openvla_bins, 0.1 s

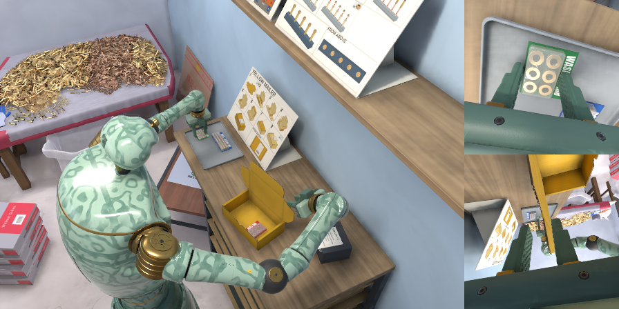R 214 162 1402, -44 3 90, -79 46 -41, 26. L -156 -106 1979, 3 70 71, 89 -34 30, 45. Base. Camera 1346, -4 -70 -71

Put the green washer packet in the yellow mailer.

128 128 128 128 128 128 60 128 128 128 128 128 128 95 128 128 128
